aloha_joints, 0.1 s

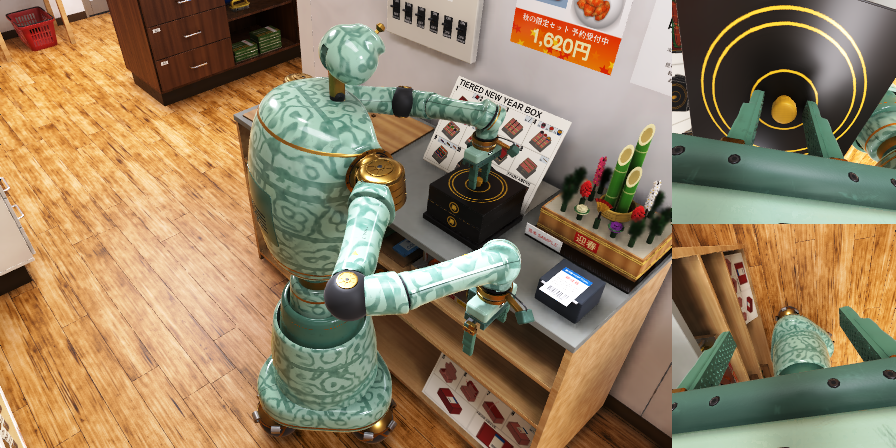R joints 105 135 -93 128 -130 114 -154, 165 -548 158, 1 0 -100, -94 -34 -1, 110. L joints 84 -6 -73 73 116 -129 46, 481 -82 146, 0 0 -100, -96 -27 0, 42. Torso joints 292. Base. Camera -406 -1123 1112, 30 70 -65, 91 -42 -4
[1.473, -0.099, -1.270, 1.274, 2.031, -2.251, 0.801, 0.38, 1.838, 2.348, -1.617, 2.228, -2.268, 1.994, -2.694, 1.00, 0.292, 0.000, 0.000, 0.000]

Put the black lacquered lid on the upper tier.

[1.500, -0.095, -1.271, 1.280, 2.067, -2.263, 0.818, 0.44, 1.837, 2.349, -1.617, 2.228, -2.268, 1.994, -2.695, 1.00, 0.292, 0.000, 0.000, 0.000]
